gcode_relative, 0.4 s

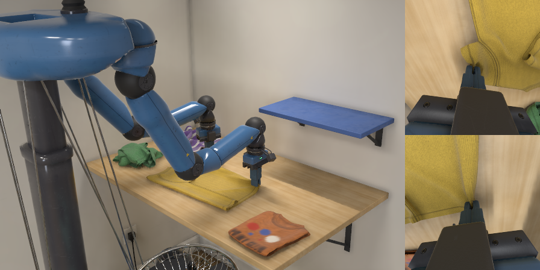R 571 -226 35, 2 0 -100, 100 6 2, 5. L 608 71 57, 5 0 -100, -93 35 -5, 4. Base. Camera -617 -1297 815, 62 71 -34, 75 -67 -4

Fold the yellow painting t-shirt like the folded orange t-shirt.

T1 G91 G1 X-5.0 Y-0.7 Z4.6 A0.2 B-1.2 C0.1 S6.3
T2 G91 G1 X-19.4 Y-2.0 Z16.7 A-0.6 B-2.7 C5.8 S0.0
